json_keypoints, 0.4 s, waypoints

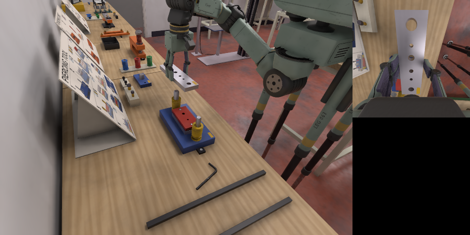R 584 -188 151, 0 -1 -100, -100 -7 0, 56. Base. Camera 870 406 477, -33 -69 -64, -91 41 3
{"arm": {"points": [583.9, -187.0, 271.5, 621.8, -184.8, 151.5, 546.4, -190.4, 151.4]}, "base": [0.0, 0.0, 0.000]}

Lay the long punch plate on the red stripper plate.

{"arm": {"points": [614.5, -49.7, 279.3, 648.4, -50.0, 159.6, 582.5, -50.5, 159.1]}, "base": [0.1, 0.0, 0.000]}
